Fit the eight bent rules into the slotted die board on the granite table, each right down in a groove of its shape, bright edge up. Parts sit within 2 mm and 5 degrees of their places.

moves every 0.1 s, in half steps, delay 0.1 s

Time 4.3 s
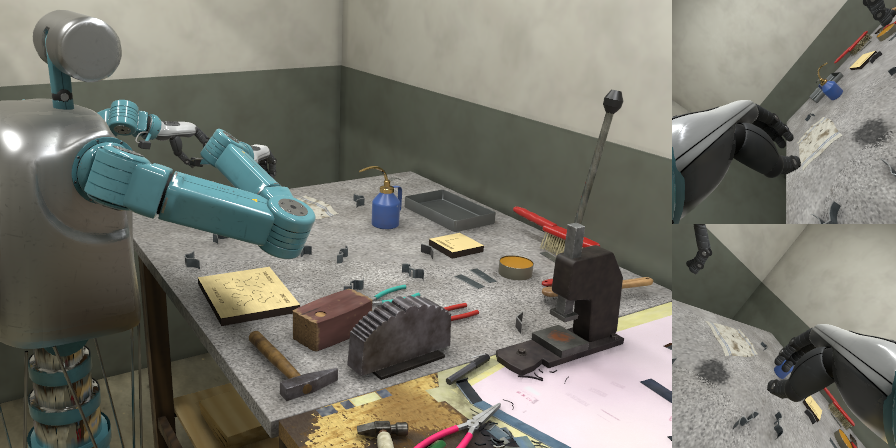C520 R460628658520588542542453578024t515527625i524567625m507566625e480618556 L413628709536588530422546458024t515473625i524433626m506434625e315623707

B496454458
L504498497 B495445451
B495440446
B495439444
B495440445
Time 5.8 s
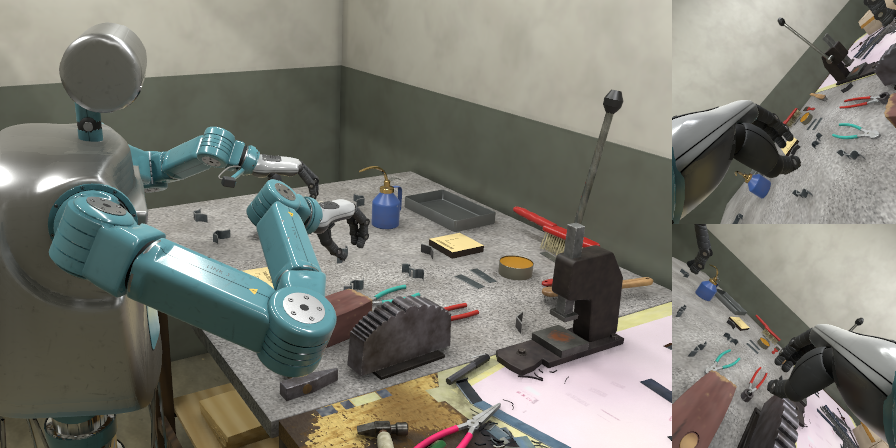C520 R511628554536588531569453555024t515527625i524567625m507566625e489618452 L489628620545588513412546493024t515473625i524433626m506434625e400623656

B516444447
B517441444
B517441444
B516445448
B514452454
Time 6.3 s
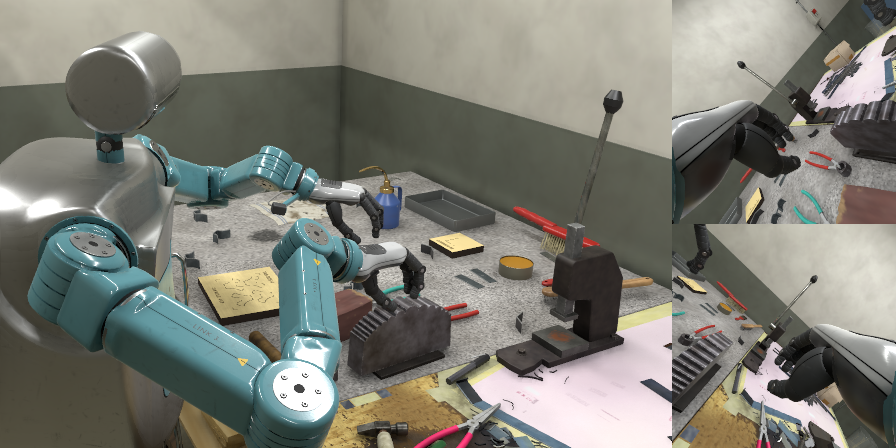C520 R530628500541588523579453539024t515527625i524567625m507566625e487618404 L521628569547588504412546511024t515473625i524433626m506434625e442623623

B511462463
B508473474
B505486486
hold
hold
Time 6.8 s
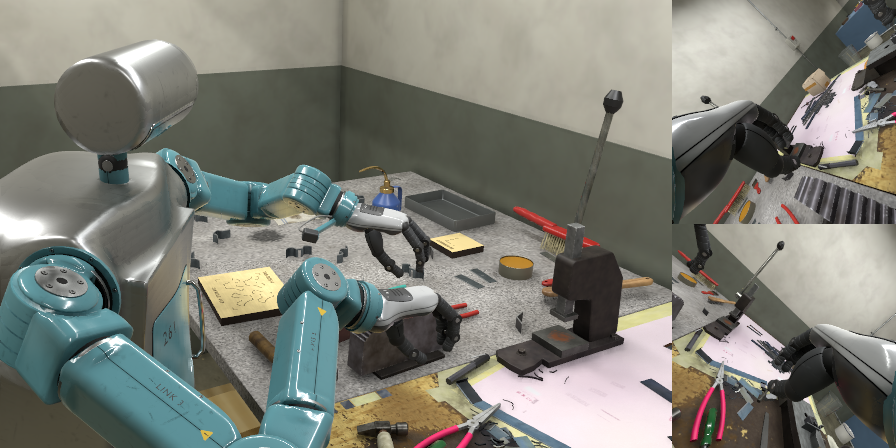C520 R535628471543588519583453531024t515527625i524567625m507566625e483618385 L533628540547588499414546520024t515473625i524433626m506434625e457623607

hold
hold
hold
hold
hold
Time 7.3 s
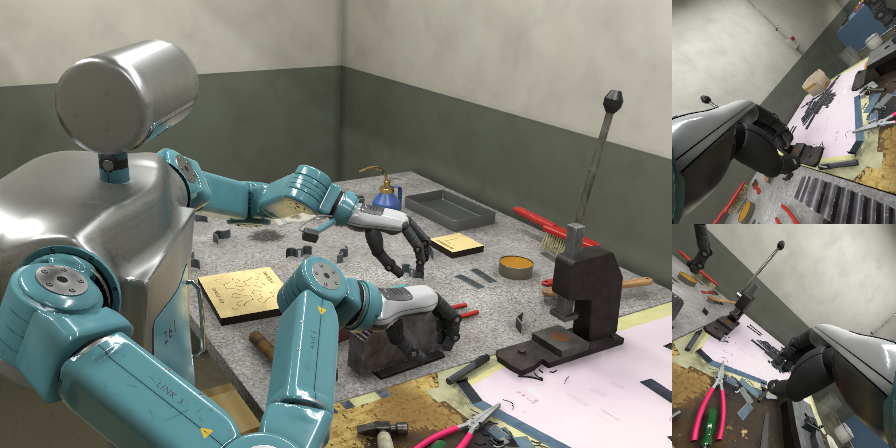C520 R535628472543588519583453531024t515527625i524567625m507566625e483618385 L533628541547588499414546520024t515473625i524433626m506434625e456623607

L498506523496492499500
L496512549491484497500
L491516581487474494500
L490516597485468492500
L487514591487468494500
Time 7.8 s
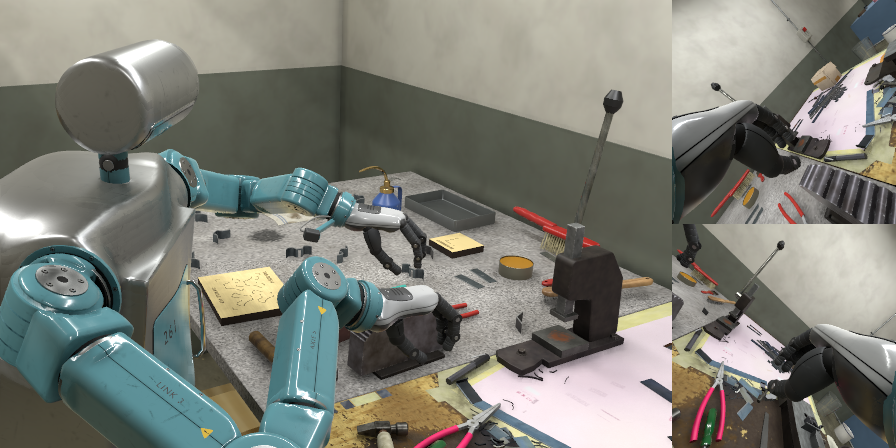C520 R535628472543588519583453531024t515527625i524567625m507566625e483618385 L532630554549587499413549504024t515473625i524433626m506434625e443615615

L489510579489472498500e455384532
L489510571489474498500e479340522
L487510579489470498500e488326504
L478514601486462498500e482356489
L471514618484454501500
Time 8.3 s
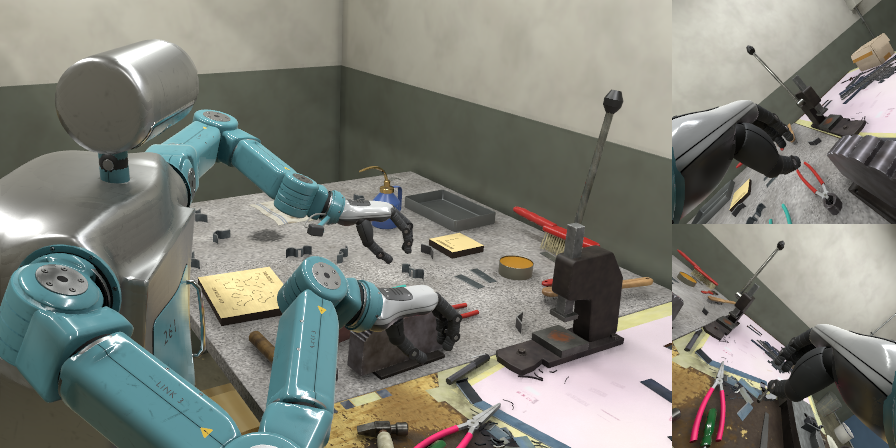C520 R535628472543588519583453531024t515527625i524567625m507566625e483618385 L529634575551586504417551477024t515473625i524433626m506434625e435579618

L466514623482450501500
L461516622482448503500
L457516619483448505500
L454518615483448507500e482460487
L450518614483448509500
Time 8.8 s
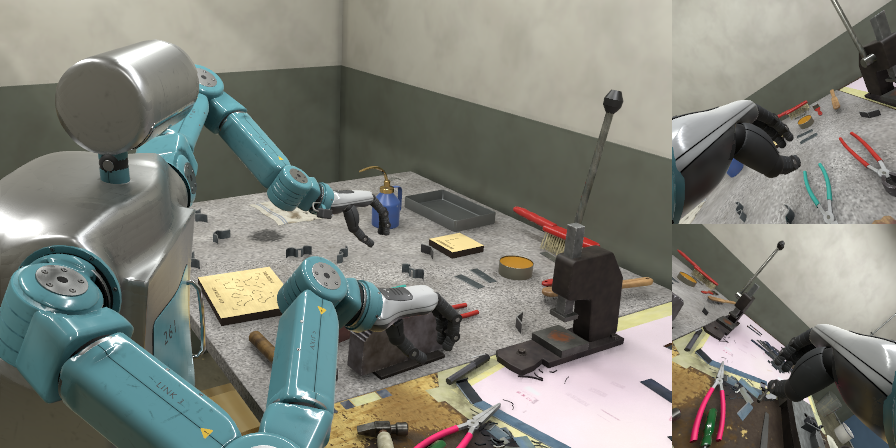C520 R535628472543588519583453531024t515527625i524567625m507566625e483618385 L520638607546588511436542436024t515473625i524433626m506434625e428565615

L445518610484446511500
L441518607484446511500
L436520604482446513500
L432520603482444515500e504478489
L427522597480444515500e511480490
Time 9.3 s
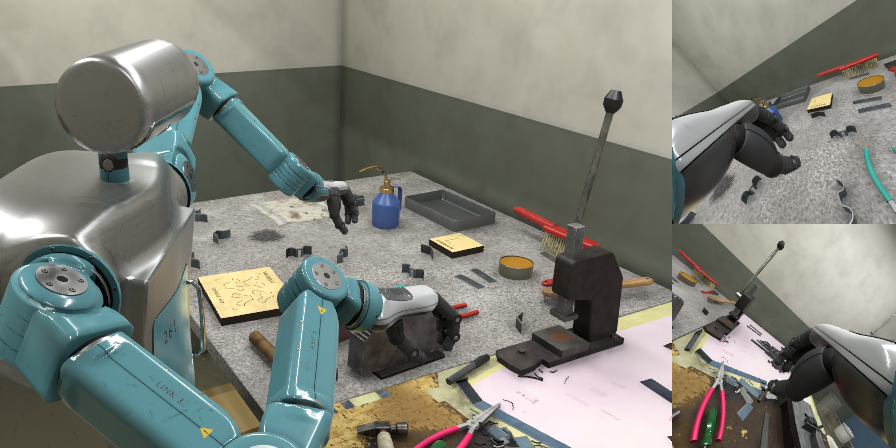C520 R535628472543588519583453531024t515527625i524567625m507566625e483618385 L504643636531594515471525408024t515473625i524433626m506434625e426558612

L424524594480444515500
L420526590481446517500
L415528587481446519500
L418534579481448519500
L422542570483452517500
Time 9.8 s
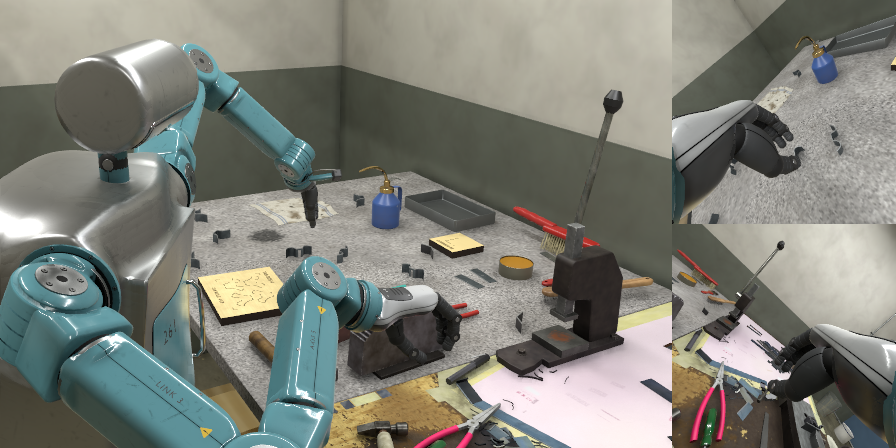C520 R535628472543588519583453531024t515527625i524567625m507566625e483618385 L483650660510599508517506402024t515473625i524433626m506434625e429559612

L439548551486464512500
L462548531491478508500
L482538513497490505500
L492520503
L498504500
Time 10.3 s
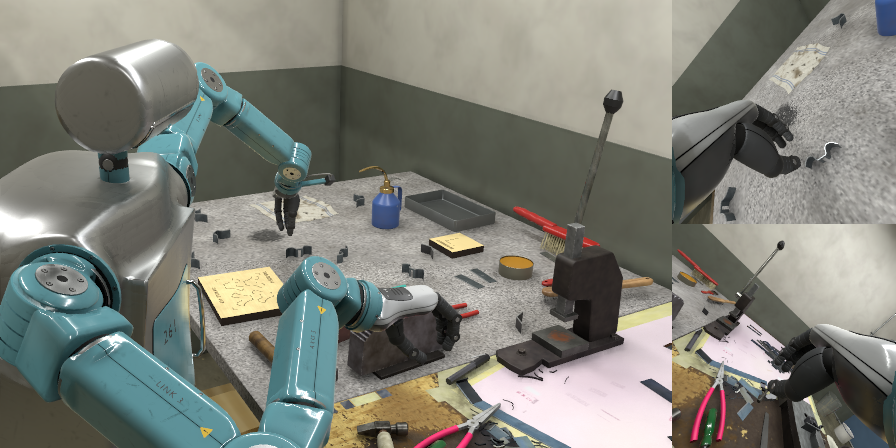C520 R535628472543588519583453531024t515527625i524567625m507566625e483618385 L471660669500600500539500408024t515473625i524433626m506434625e431568616

hold
hold
L518512499500502500500
L534524496500506500500
L540538495500506500500
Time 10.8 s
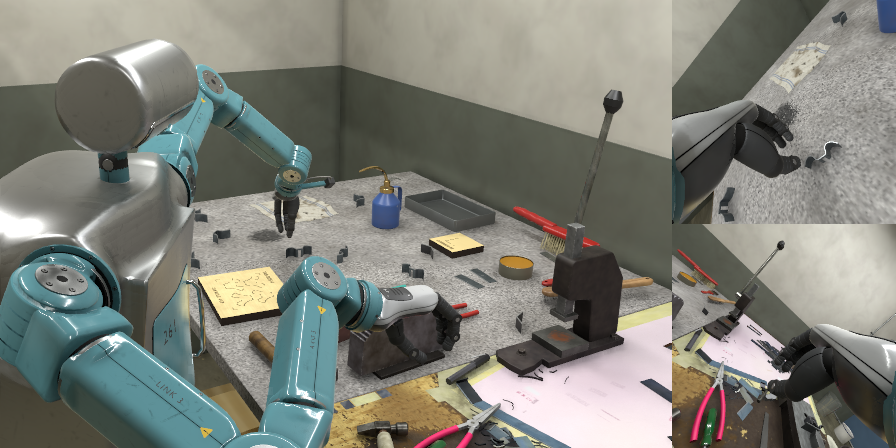C520 R535628472543588519583453531024t515527625i524567625m507566625e483618385 L473662669500600500538500408024t515473625i524433626m506434625e432571617

L532542499500506500500
L520540499
L508532499t500497500i500503500m500503500
L500518500t500495500i500506500m500505500
L500506500t500495500m500505500
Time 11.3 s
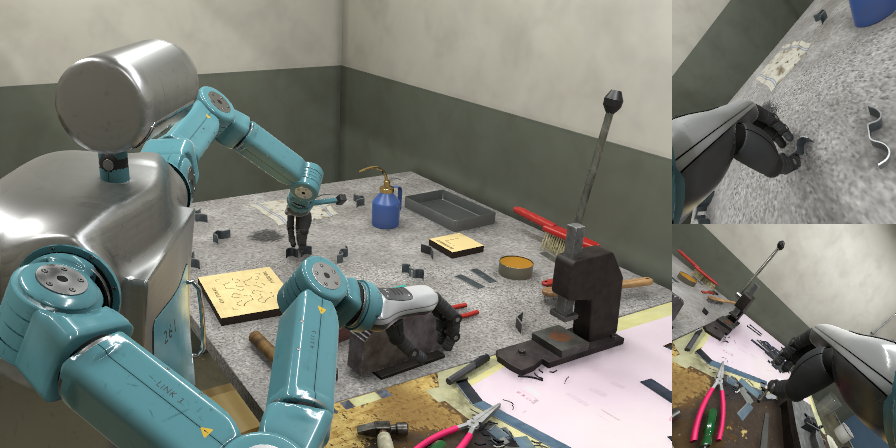C520 R535628472543588519583453531024t515527625i524567625m507566625e483618385 L479671668500600500535500406021t515471625i524435626m506436625e434581619

Lt500495500i500506500m500505500
Lt500495500i500506500m500505500
Lt500495500i500506500m500506500
Lt500495500i500506500m500506500
Lt500497499i499502499m500501499
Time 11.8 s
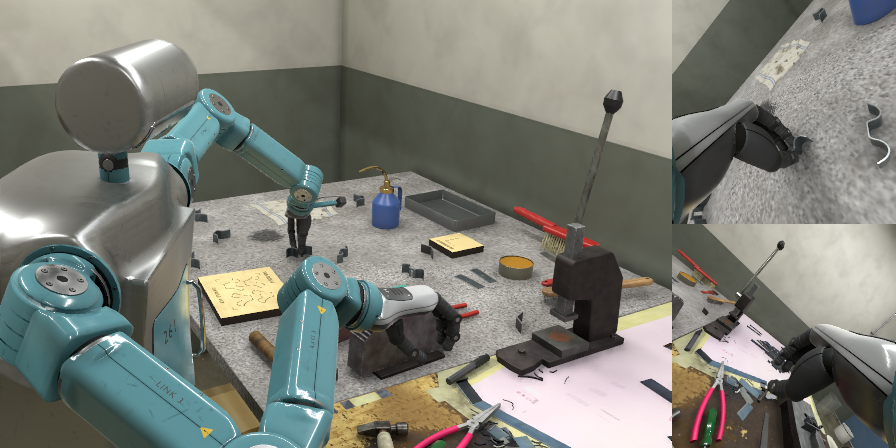C520 R535628472543588519583453531024t515527625i524567625m507566625e483618385 L479672668500600500535500406007t515465625i524443626m507443626e434581619

L500500500t500493497i499503498m500502498
Lt501490496i499503498m499503497
Lt501491497
L500494500i499504499m499504498
L500486500
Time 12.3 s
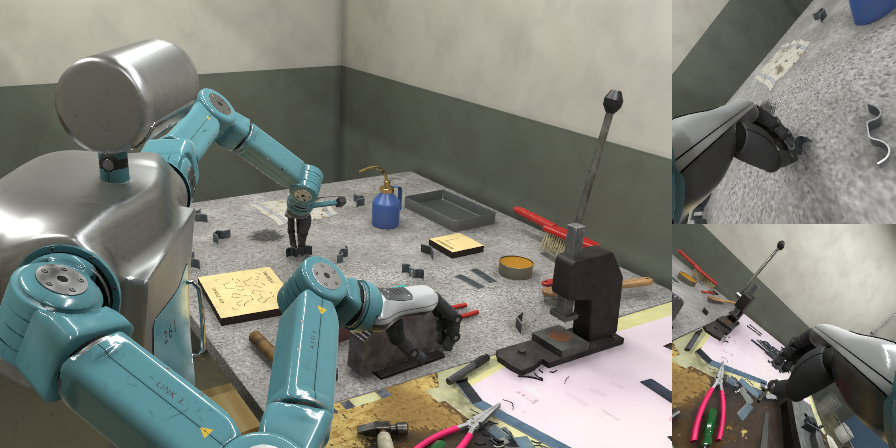C520 R535628472543588519583453531024t515527625i524567625m507566625e483618385 L479672668500600500535500406005t515463624i524444625m506443625e434580619

L500476500
L500468500
L500476500
hold
hold
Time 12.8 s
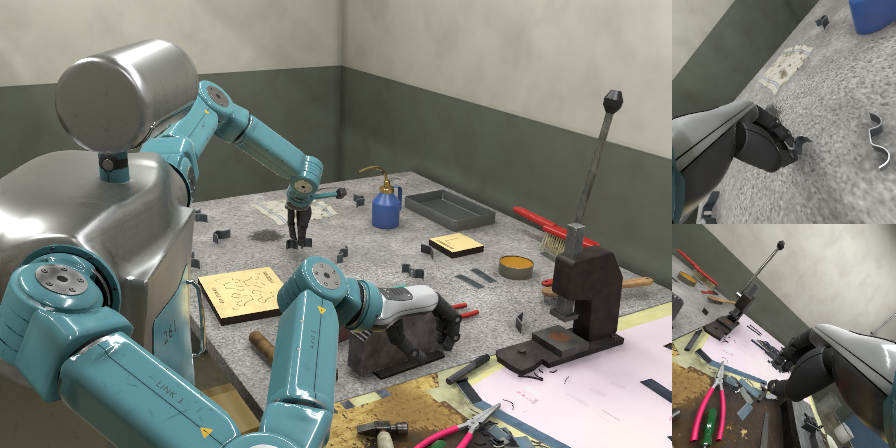C520 R535628472543588519583453531024t515527625i524567625m507566625e483618385 L479666668500600500535500406005t515463624i523444626m506443625e433576618

hold
hold
L507486505500508500500
L516472510502518500500
L529468515502532502500
L540476520502542502500
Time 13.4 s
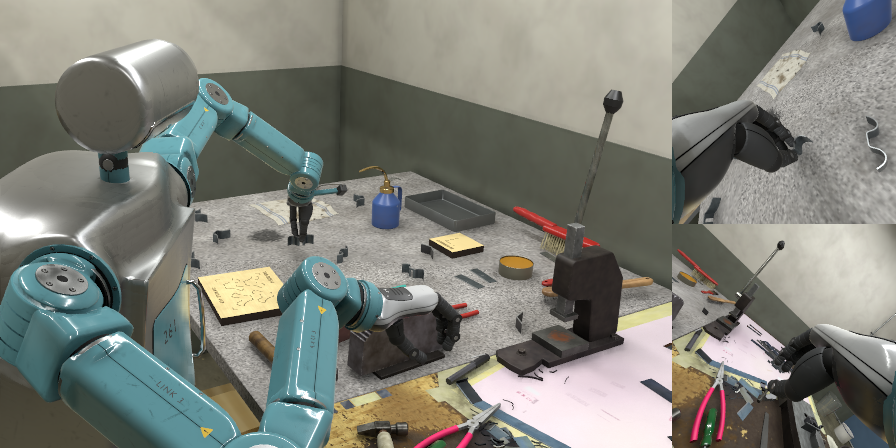C520 R535628472543588519583453531024t515527625i524567625m507566625e483618385 L481663670500600501527501404005t515463624i523444626m506443625e433574617

L546484523502550502500
L548490522502554500500
L546492523502554502500
L544492521502554502500
L544492519502554502500
